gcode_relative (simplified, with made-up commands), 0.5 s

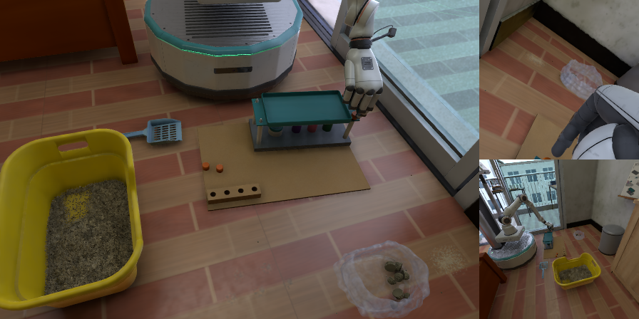R 556 381 177, 4 -1 -100, 100 -1 4, 9, tips 21 44 176, 22 86 178, 9 62 106, -14 57 94, -30 55 85. Base. Camera 1289 -137 895, -61 11 -78, 14 99 4

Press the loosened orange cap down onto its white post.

G91 G1 X-0.3 Y-0.4 Z-6.1 A0.0 B0.0 C0.0 S0.0
M100 (thumb) 0.3 6.3 0.0
M100 (index) 1.7 -8.0 0.6
